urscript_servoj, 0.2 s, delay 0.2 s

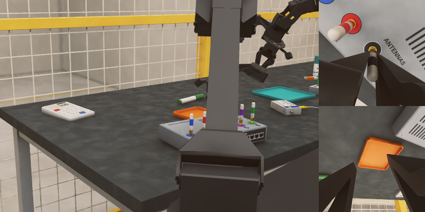R joints 39 8 103 -11 43 17, 442 -196 160, 42 17 -89, -46 89 -5, 36. L joints 52 46 52 0 82 -102, 395 33 77, -1 1 -100, 43 -90 -2, 7. Camera -217 846 376, 69 -68 -26, -70 -71 2
servoj([0.6795, 0.1396, 1.7987, -0.1959, 0.7570, 0.3028]) # right
rq_move(117) # right
servoj([0.9152, 0.8045, 0.9151, 0.0026, 1.4389, -1.7787]) # left
rq_move(226) # left

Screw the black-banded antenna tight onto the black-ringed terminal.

rq_move(118) # right
servoj([0.9148, 0.8045, 0.9106, 0.0027, 1.4411, -2.1779]) # left
rq_move(180) # left
